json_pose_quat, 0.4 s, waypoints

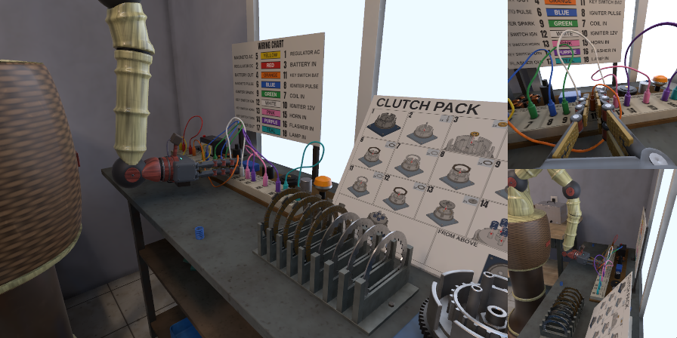R 589 2 64, 98 -17 -11, -17 -99 0, 11. Camera 104 -704 330, 59 74 -31, 77 -63 -3
{"arm": {"position": [0.589, 0.002, 0.064], "rotation": [0.057, 0.743, -0.063, 0.664], "gripper": 0.011}}

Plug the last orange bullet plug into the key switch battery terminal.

{"arm": {"rotation": [0.057, 0.748, -0.065, 0.659], "gripper": 0.026}}
